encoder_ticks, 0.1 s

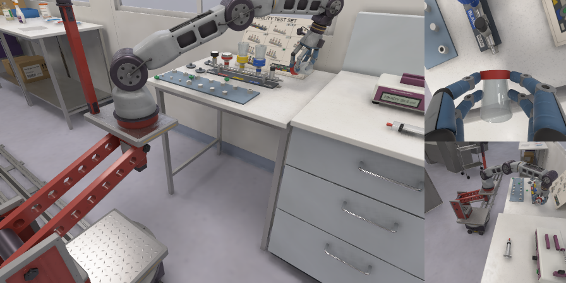R joints 38 61 32 8 99 -18, 886 -414 979, -8 24 -97, 93 -33 -16, 47, tips 18 -31 146, 18 32 146, -18 30 146, -18 -30 146. Torso joints 354. Base. Camera -240 -769 1316, 67 50 -55, 60 -80 0
2482,2744,2413,2142,3174,1848,47,18,-31,146,18,32,146,-18,30,146,-18,-30,146,354,0,0,2048

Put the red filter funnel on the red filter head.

2414,2657,2503,2042,3212,1904,32,18,-3,136,18,-10,128,-18,-11,128,-18,11,128,354,0,0,2048
